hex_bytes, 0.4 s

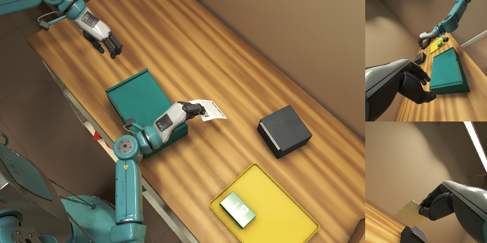R 28 898 458, 73 53 43, 46 -85 27, 0, tips 15 38 124, 22 48 125, 3 50 125. L -240 893 655, 15 99 -7, -88 17 45, 30, tips 15 -24 125, 21 -69 125, 5 -69 126. Base. Camera 1858, -1 90 43, 100 2 0

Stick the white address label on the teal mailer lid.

B3D67E52E7FE8317DEFFF800800800800800800800800800800800800800800800B08800800800800800800800800800800800800
